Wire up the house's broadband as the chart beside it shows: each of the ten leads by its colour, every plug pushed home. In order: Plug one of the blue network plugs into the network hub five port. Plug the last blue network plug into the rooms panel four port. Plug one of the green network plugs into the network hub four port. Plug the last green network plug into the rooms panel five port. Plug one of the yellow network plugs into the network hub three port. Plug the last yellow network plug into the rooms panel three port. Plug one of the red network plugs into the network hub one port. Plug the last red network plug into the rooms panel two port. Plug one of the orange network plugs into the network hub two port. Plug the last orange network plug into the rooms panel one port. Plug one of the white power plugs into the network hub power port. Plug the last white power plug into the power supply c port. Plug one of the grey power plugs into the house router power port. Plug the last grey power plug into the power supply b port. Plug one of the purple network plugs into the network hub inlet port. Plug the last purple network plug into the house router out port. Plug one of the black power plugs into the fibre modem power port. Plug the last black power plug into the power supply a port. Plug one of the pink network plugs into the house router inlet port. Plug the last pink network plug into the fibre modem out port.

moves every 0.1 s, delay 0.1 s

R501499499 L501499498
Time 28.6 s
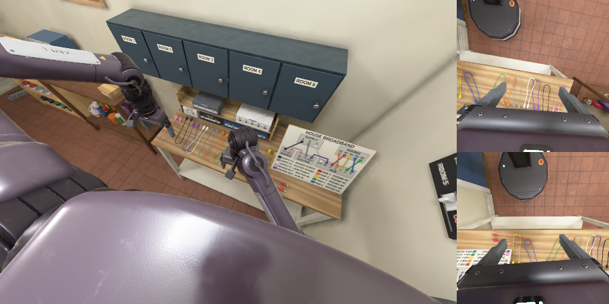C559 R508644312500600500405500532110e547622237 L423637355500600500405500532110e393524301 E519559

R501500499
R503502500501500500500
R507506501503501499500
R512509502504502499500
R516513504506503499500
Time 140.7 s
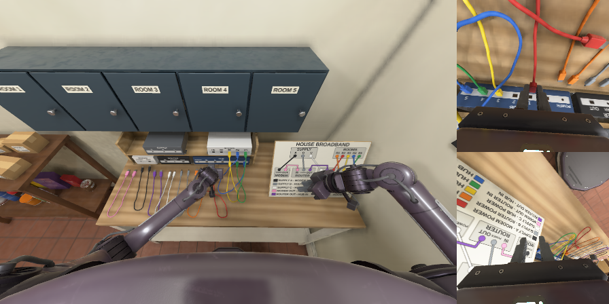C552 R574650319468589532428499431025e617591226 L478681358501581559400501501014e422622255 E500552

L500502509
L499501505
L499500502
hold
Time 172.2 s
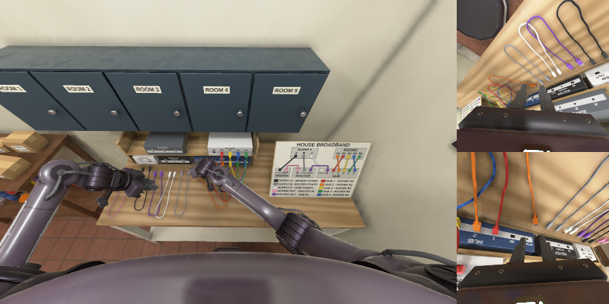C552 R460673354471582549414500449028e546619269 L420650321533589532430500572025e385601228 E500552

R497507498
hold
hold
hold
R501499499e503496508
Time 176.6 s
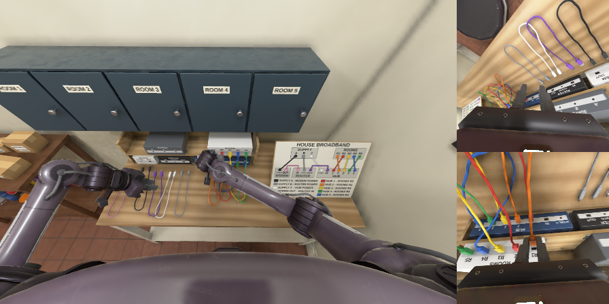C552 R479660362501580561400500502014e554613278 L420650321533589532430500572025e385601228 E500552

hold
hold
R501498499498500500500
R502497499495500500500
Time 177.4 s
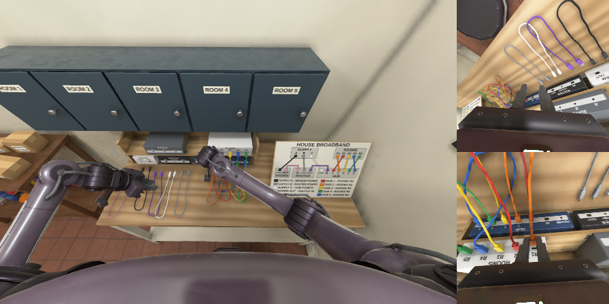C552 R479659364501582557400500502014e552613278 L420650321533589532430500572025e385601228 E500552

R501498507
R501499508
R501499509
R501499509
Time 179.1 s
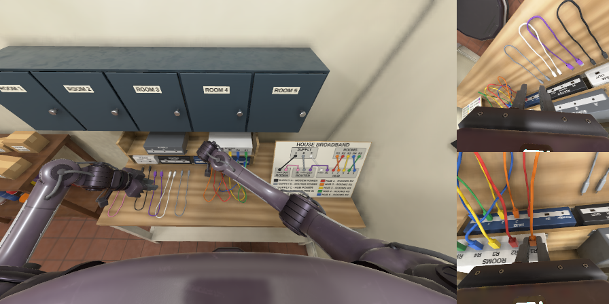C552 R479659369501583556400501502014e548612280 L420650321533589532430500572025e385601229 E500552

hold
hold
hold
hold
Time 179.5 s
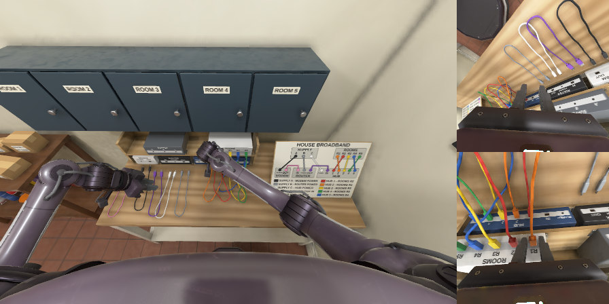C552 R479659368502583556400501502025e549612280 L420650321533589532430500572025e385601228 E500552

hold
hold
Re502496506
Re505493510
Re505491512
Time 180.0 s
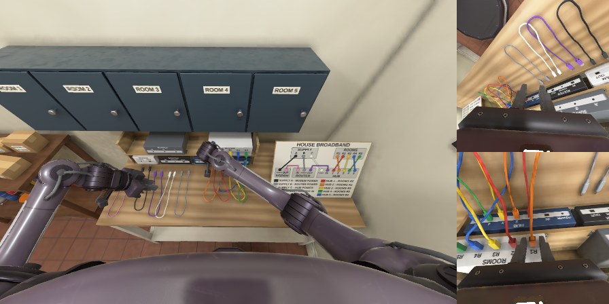C552 R479659368502583556400501502025e549612281 L420650321533589532430500572025e385601228 E500552

Re503490512
Re502489512
Re501488513
R503496496e503491510 L501503503500497500496e499499503
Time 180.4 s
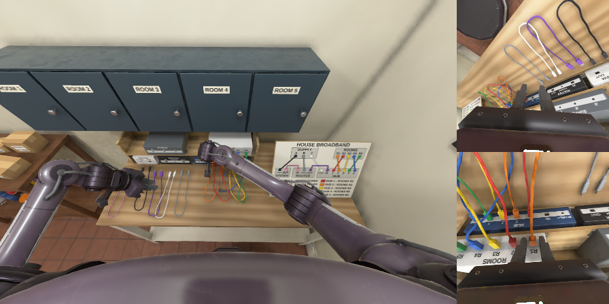C552 R479659368502582557400501502025e552608285 L420650321533589532430500572025e385601228 E500552

R506486488499498500500e509500500 L503512515501490499500e497497505
R513479481499497500500 L503519525503484498500e499500506
R523482479499495500500 L503521528504482499500e508509506
R533488478499493500500 L503522528504481499500
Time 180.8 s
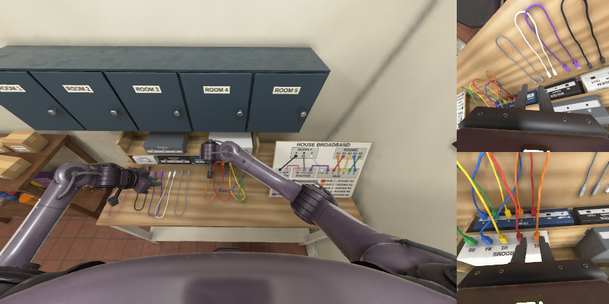C552 R483653363500583556400501498025e557607285 L420656329529588539419501559021e385600229 E500552

R542494477498490500500 L503522528504481499500
R548498477498489500500 L503522528504481499500
R550499477498489500500 L502521528504481499500
R551499477498488499500e530508468 L502521527504482499500
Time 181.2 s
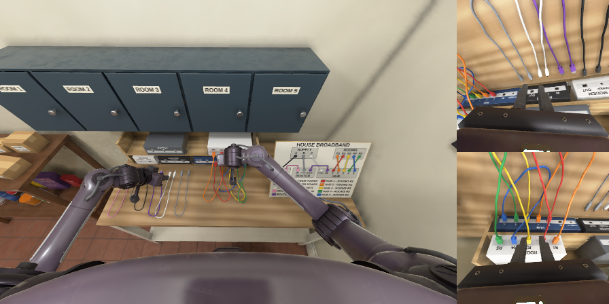C552 R501651353491584553401500483025e571614273 L421667341518585550406500534021e392608232 E500552

R550500477498488499500 L501518524504484499500
R551500477498488499500 L501515519503486500500
R551500477498488499500e540488477 L501510513502490500500
R551499476498489499500e545481478 L501505507501494500500
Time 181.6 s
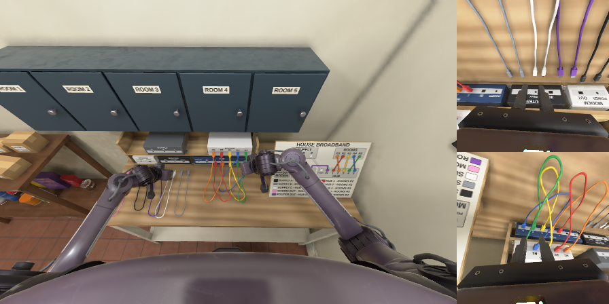C552 R522651343483586549406501466025e585616259 L421674351507583556401500513021e399614235 E500552

R551499476498489499500
R550500476498488499500
R550500476498488500500 L500500499
R550499476498488500500 L500500499
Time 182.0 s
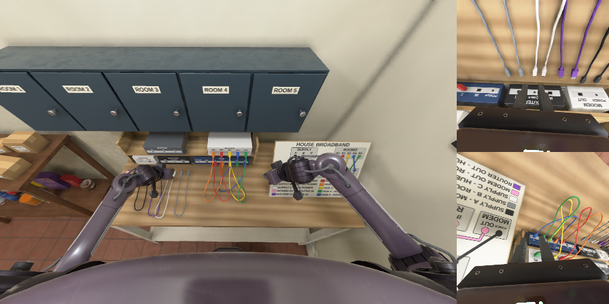C552 R544650333476587543414501450025e604606247 L421675353505582556400500509021e400615236 E500552

R550499477498488499500
R547499478498489499500
R542499480499490499500e517471477
R533499484499492499500
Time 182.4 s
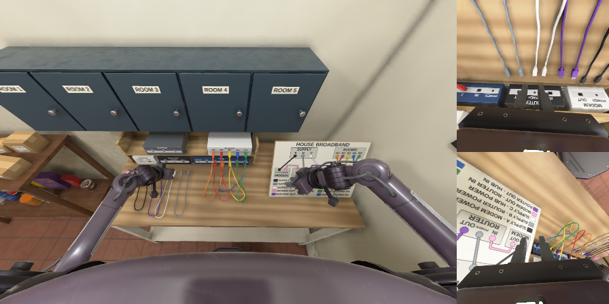C552 R567650323469588535425500434025e620587231 L421675353505582556400500509021e400615236 E500552

R523499488499495499500
R514499493500497499500
R506500496
hold
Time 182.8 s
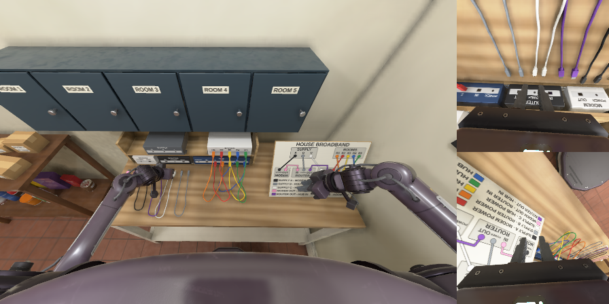C552 R574650320468589533429500430025e621584228 L421675353505582556400500509021e400615237 E500552

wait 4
R499499499 L499499500
hold
hold
L499500499
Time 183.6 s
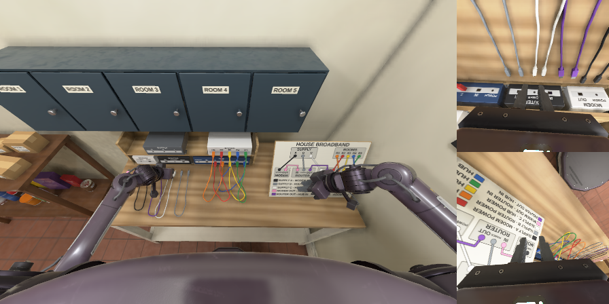C552 R574650320468589533428500430025e621584227 L421675353505582556400500509021e400615237 E500552

hold
L500502500498500500500
L500509503491500501500
L499514507484501502500
L499515508482501502500
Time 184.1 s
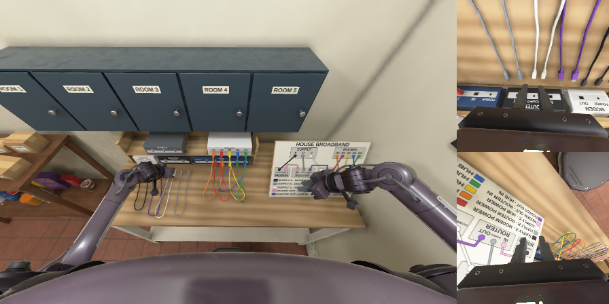C552 R574650320468589533428500430025e621584228 L421678354504587549400500510021e402616241 E500552

L500514507483501502500
R499499498 L501514505484500502500
L501514504487500502500
L500515502492501501500
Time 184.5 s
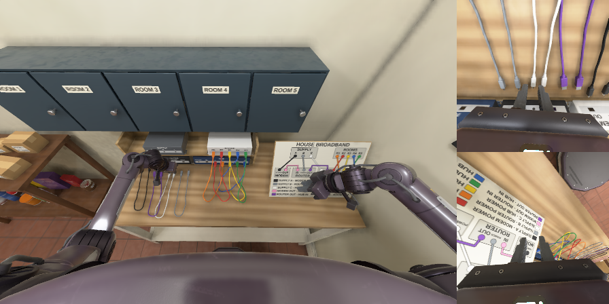C552 R573650319468589533428500430025e621584227 L421686358502597524401499511021e411615262 E500552

L499513500496500500500
L499510499498500500500
L500506499
hold
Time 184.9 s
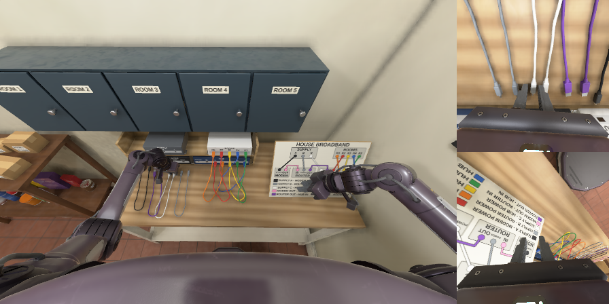C552 R573650319468589533428500430025e621584227 L421690358502598519401499511021e412614266 E500552

hold
L499499499501500500479
hold
hold
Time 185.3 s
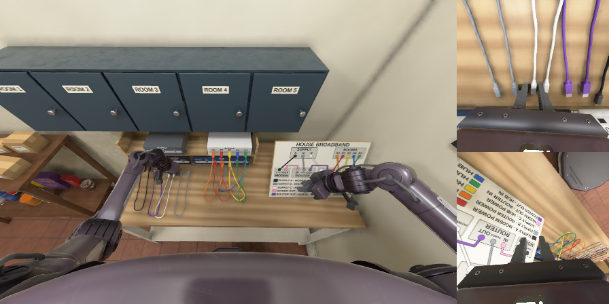C552 R573650319468589533428500430025e621584227 L421691358501598520401499511021e412614265 E500552

hold
hold
L500500499
hold
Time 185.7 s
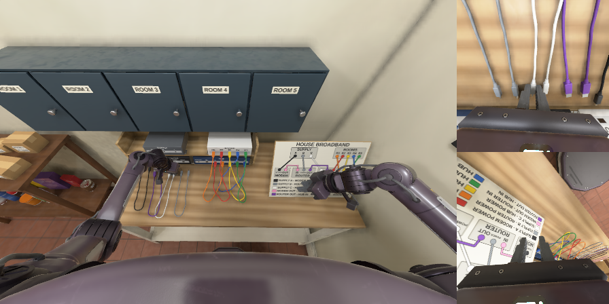C552 R573650319468589533428500430025e621584227 L421691358501598520401499511011e412614265 E500552

hold
L503486499
L508473499502499500500
L516471500505498499500
L526477499508497499500
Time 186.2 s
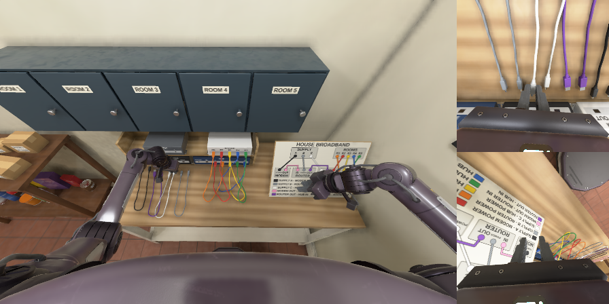C552 R573650319468589533428500430025e621584227 L425682358502597524400499510011e413616263 E500552

L536485499512497499500
L544492500515496499500
L546499500515496498500
L544504501514497498500
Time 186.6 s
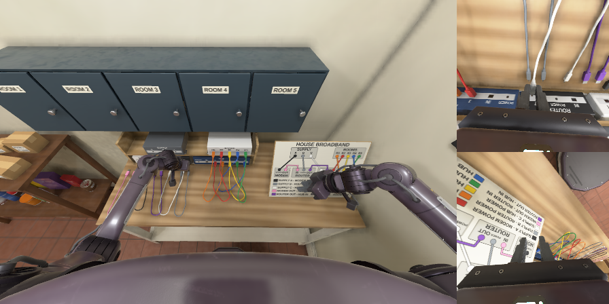C552 R573650319468589533428500430025e621584227 L440678358501592540400499505011e412619255 E500552

L536507504512497499500
L525509507509498499500
L513508510506499500500
L505506511
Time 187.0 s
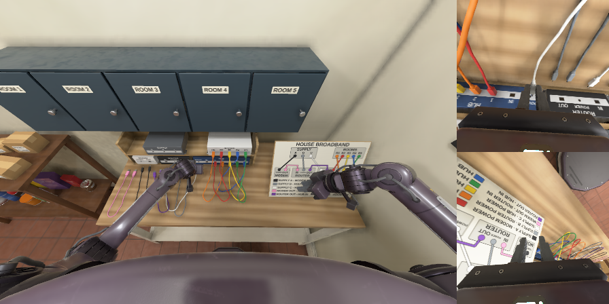C552 R573650319468589533428500430025e621584227 L454682360501585553400500501011e410619253 E500552

L501503509
L500502504
L500500501
L499499500
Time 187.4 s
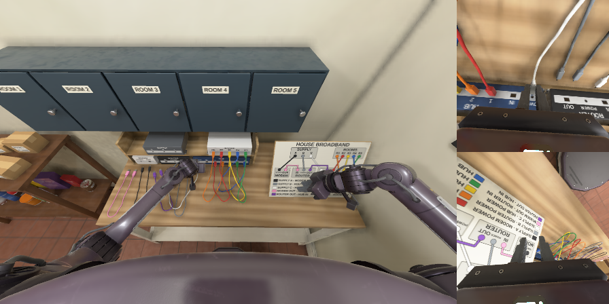C552 R573650319468589533428500430025e621584227 L455683364500584554400500501011e412618256 E500552

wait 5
L499500499
hold
hold
L499499499
hold
L499499491497500500500
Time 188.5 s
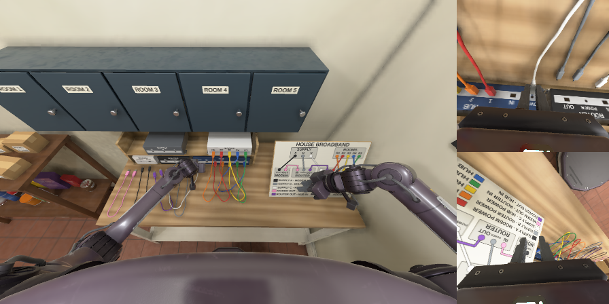C552 R573650319468589533428500430025e621584227 L455683364500584554400500501011e412618256 E500552

L498498475491500500500
L498497470486500500500e509506492
L497497477484500501500
L497498488484500501500
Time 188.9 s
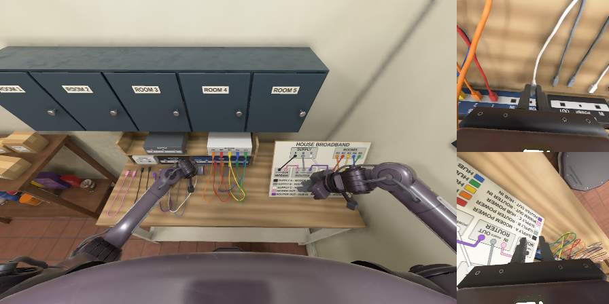C552 R573650319468589533428500430025e621584227 L454683356500590544400500501011e414620253 E500552

L498501497486500501500
L499505504489501500500
L499509506492501500500
L499511504495500500500
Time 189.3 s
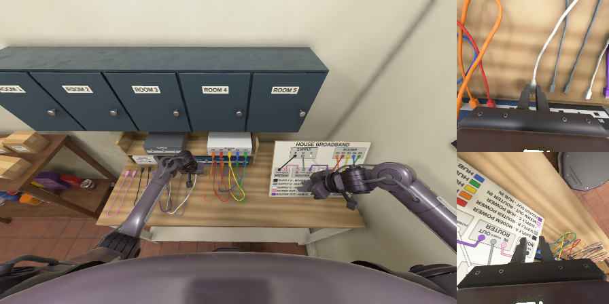C552 R573650319468589533428500430025e621584227 L453684354499597525400499502011e425622259 E500552

L499513502
L499511500
L499508499
L499504499
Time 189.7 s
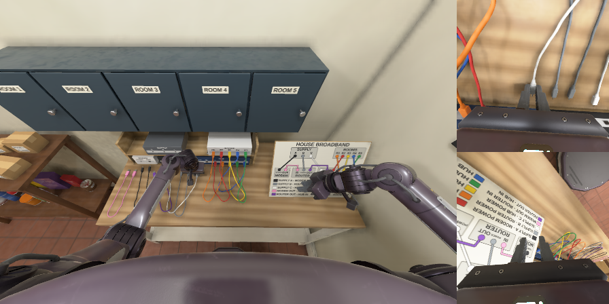C552 R573650319468589533428500430025e621584227 L454689356499598520400499502011e426620263 E500552

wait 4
L499500499500500500537
hold
hold
hold
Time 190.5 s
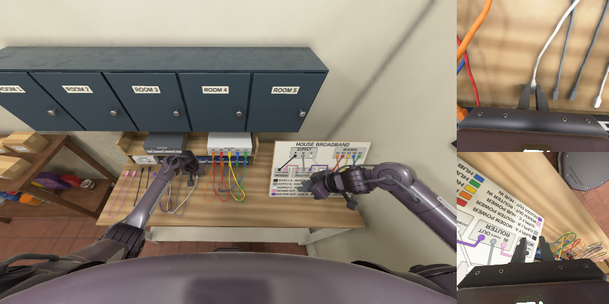C552 R573650319468589533428500430025e621584227 L453690356499598521400499502011e426620263 E500552

hold
hold
hold
hold
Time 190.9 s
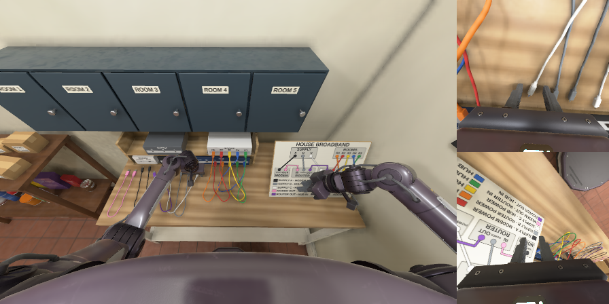C552 R573650319468589533428500430025e621584227 L453690356499598521400499502048e426620263 E500552

hold
hold
L500486496
L500473493
L499471493502501500500
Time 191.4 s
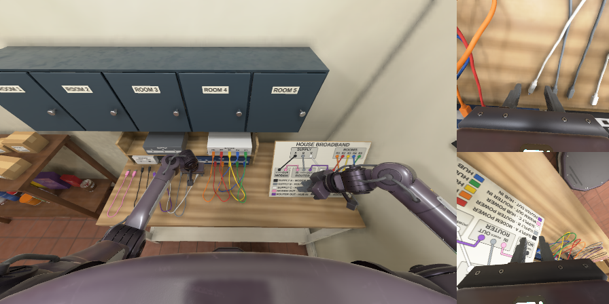C552 R573650319468589533428500430025e621584227 L454686355499598521400499502048e426621262 E500552

L498477494504503500477
L498483496506505499500
L497489498508507499500
L497494499511509498500
